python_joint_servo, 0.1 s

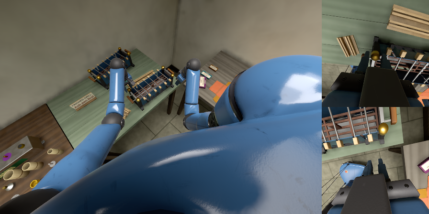R joints 26 12 112 15 -111 -37, 499 -363 159, 29 12 -95, 31 -95 -3, 19. L joints -23 40 68 0 -108 39, 611 -6 152, 1 0 -100, 28 -96 0, 35. Torso joints 705. Base. Camera 87 -26 810, 39 -18 -90, -42 -91 0
right.servo_j([0.459, 0.210, 1.962, 0.259, -1.945, -0.644])
right.gripper.move(0.019)
left.servo_j([-0.397, 0.693, 1.190, -0.004, -1.878, 0.682])
left.gripper.move(0.035)
torso.move(0.705)
base.move(0.000, 0.000, 0.000)

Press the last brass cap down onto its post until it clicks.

right.servo_j([0.459, 0.209, 1.964, 0.259, -1.946, -0.643])
left.servo_j([-0.396, 0.685, 1.184, -0.004, -1.864, 0.681])
